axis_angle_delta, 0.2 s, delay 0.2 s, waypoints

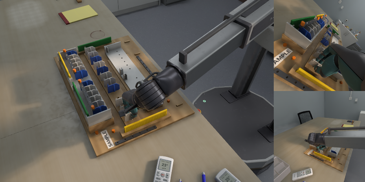R 773 40 65, 0 0 -100, -1 -100 0, 11, tips 15 35 122, 23 60 122, 6 61 123, -8 31 78, -18 32 70. Base. Camera 1000 550 774, -31 -62 -73, -89 46 -1

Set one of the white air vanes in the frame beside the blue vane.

position: 0.0 0.0 0.0; gripper: 0.2; thumb: 0.0 0.5 0.0; index: 0.0 -0.1 0.0; middle: 0.0 -0.7 0.0; ring: 0.0 0.0 -0.1; little: 0.0 0.0 0.1
base: 0.0 0.0 0.0
